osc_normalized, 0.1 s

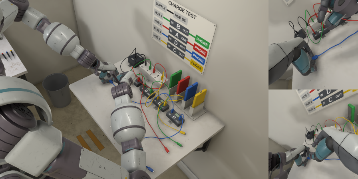R 602 157 927, -3 84 -54, 100 0 -6, 14, tips 22 34 153, 23 82 155, 8 54 93. L 605 272 800, 0 1 -100, -100 0 0, 4, tips 24 -41 133, 26 -76 136, 8 -54 93. Base. Camera 73 -696 1882, 41 55 -73, 80 -60 0

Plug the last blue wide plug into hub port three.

[0.000, 0.000, 0.000, 0.000, 0.000, 0.000, 0.76, 0.000, 0.000, 0.000, 0.000, 0.000, 0.000, 0.000, 0.000, 0.000, 0.000, 0.000, 0.000, 0.000, 0.000, 0.000, 0.98, 0.000, 0.000, 0.000, 0.000, 0.000, 0.000, 0.000, 0.000, 0.000, 0.000, 0.000, 0.000]
